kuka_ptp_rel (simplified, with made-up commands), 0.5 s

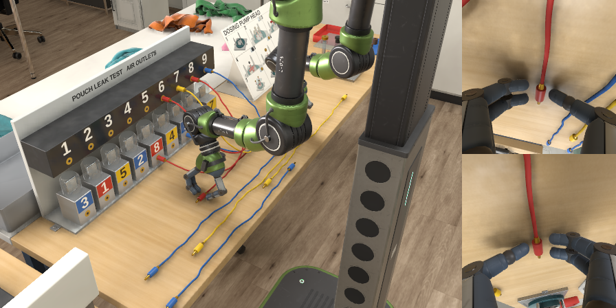R joints 21 -3 80 -25 -102 -13, 355 -413 5, 13 -31 -94, 99 -1 14, 28, tips 0 -22 129, 12 22 131, -12 22 131. L joints -16 -4 81 -6 -112 22, 361 201 5, 13 31 -94, -99 1 -13, 27, tips 0 22 129, 12 -22 130, -12 -22 130. Torso joints 827. Base. Camera -337 1098 971, 45 -68 -58, -85 -53 -2

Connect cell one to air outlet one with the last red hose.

R: PTP_REL {A1 -0.21, A2 0.23, A3 -0.65, A4 0.12, A5 0.27, A6 0.36}
R: GRIP(11.6)
R: SET_thumb({thumb_x 0.0, thumb_y 9.1, thumb_z 0.3})
R: SET_index({index_x 0.0, index_y -9.5, index_z -0.3})
R: SET_middle({middle_x 0.0, middle_y -8.9, middle_z 0.1})
L: PTP_REL {A1 0.00, A2 0.27, A3 -0.77, A4 0.02, A5 0.47, A6 0.05}
L: GRIP(11.5)
L: SET_thumb({thumb_x 0.0, thumb_y -9.0, thumb_z -0.8})
L: SET_index({index_x 0.0, index_y 9.4, index_z 0.1})
L: SET_middle({middle_x 0.0, middle_y 8.9, middle_z -0.1})
